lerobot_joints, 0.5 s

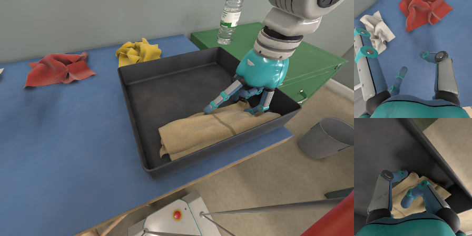R joints 49 69 -79 134 59 -74 -96, 284 -277 18, 1 0 -100, -100 9 -1, 32, tips 0 -23 124, -17 0 79, 0 22 123, -99 0 106. L joints 73 62 -76 122 -124 74 7, 481 221 158, 48 -1 -88, 25 -96 15, 40, tips 0 27 123, 96 0 108, 0 -27 123, -96 0 108. Torso joints 466. Base. Head -26 52. Camera 144 -33 253, 56 -27 -78, -44 -90 0
{"right_j1.pos": 48.9, "right_j2.pos": 69.4, "right_j3.pos": -78.7, "right_j4.pos": 134.0, "right_j5.pos": 58.8, "right_j6.pos": -73.8, "right_j7.pos": -96.0, "right_grip.pos": 25, "right_thumb_x.pos": 0.0, "right_thumb_y.pos": -23.4, "right_thumb_z.pos": 123.6, "right_index_x.pos": -17.0, "right_index_y.pos": 0.0, "right_index_z.pos": 79.0, "right_middle_x.pos": 0.0, "right_middle_y.pos": 22.0, "right_middle_z.pos": 122.7, "right_ring_x.pos": -98.7, "right_ring_y.pos": 0.0, "right_ring_z.pos": 106.2, "left_j1.pos": 73.1, "left_j2.pos": 62.4, "left_j3.pos": -75.6, "left_j4.pos": 121.8, "left_j5.pos": -123.7, "left_j6.pos": 74.4, "left_j7.pos": 7.3, "left_grip.pos": 32, "left_thumb_x.pos": 0.0, "left_thumb_y.pos": 26.8, "left_thumb_z.pos": 123.0, "left_index_x.pos": 96.4, "left_index_y.pos": 0.0, "left_index_z.pos": 108.4, "left_middle_x.pos": 0.0, "left_middle_y.pos": -27.0, "left_middle_z.pos": 123.4, "left_ring_x.pos": -96.3, "left_ring_y.pos": 0.0, "left_ring_z.pos": 108.5, "t1.pos": 466.5, "forward.pos": 0.0, "left.pos": 0.0, "turn_left.pos": 0.0, "pan.pos": -25.8, "tilt.pos": 51.6}

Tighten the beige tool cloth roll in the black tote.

{"right_j1.pos": 48.7, "right_j2.pos": 69.5, "right_j3.pos": -78.8, "right_j4.pos": 133.7, "right_j5.pos": 58.7, "right_j6.pos": -73.5, "right_j7.pos": -96.2, "right_grip.pos": 1, "right_thumb_x.pos": 0.0, "right_thumb_y.pos": -2.6, "right_thumb_z.pos": 120.1, "right_index_x.pos": -16.9, "right_index_y.pos": 0.0, "right_index_z.pos": 78.9, "right_middle_x.pos": 0.0, "right_middle_y.pos": 10.6, "right_middle_z.pos": 122.6, "right_ring_x.pos": -98.7, "right_ring_y.pos": 0.0, "right_ring_z.pos": 106.3, "left_j1.pos": 73.1, "left_j2.pos": 62.3, "left_j3.pos": -75.6, "left_j4.pos": 121.6, "left_j5.pos": -123.7, "left_j6.pos": 74.3, "left_j7.pos": 7.2, "left_grip.pos": 32, "left_thumb_x.pos": 0.0, "left_thumb_y.pos": 26.9, "left_thumb_z.pos": 123.0, "left_index_x.pos": 96.2, "left_index_y.pos": 0.0, "left_index_z.pos": 108.6, "left_middle_x.pos": 0.0, "left_middle_y.pos": -27.1, "left_middle_z.pos": 123.4, "left_ring_x.pos": -96.5, "left_ring_y.pos": 0.0, "left_ring_z.pos": 108.8, "t1.pos": 466.4, "forward.pos": 0.0, "left.pos": 0.0, "turn_left.pos": 0.0, "pan.pos": -25.8, "tilt.pos": 51.6}
